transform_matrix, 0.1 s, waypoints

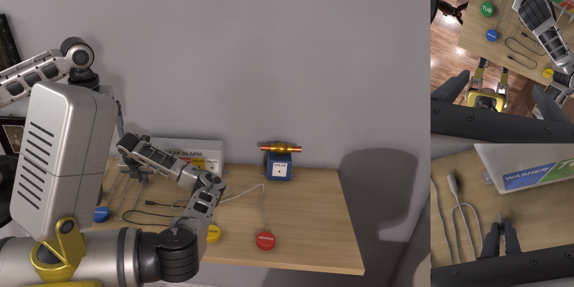R 552 -93 902, 34 -7 -94, -20 -98 0, 10. L 340 -33 1231, 0 0 -100, 0 -100 0, 110. Base. Camera -438 -265 1698, 83 -7 -56, -10 -99 -2
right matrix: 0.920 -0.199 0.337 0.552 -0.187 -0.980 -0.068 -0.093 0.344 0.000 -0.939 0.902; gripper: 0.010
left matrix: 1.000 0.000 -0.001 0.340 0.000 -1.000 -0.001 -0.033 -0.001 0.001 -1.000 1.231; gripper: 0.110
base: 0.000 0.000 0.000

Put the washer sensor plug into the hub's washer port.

right matrix: 0.918 -0.212 0.334 0.551 -0.199 -0.977 -0.074 -0.100 0.342 0.001 -0.940 0.922; gripper: 0.000
left matrix: 1.000 0.000 0.000 0.340 0.000 -1.000 0.000 -0.033 0.000 0.000 -1.000 1.232
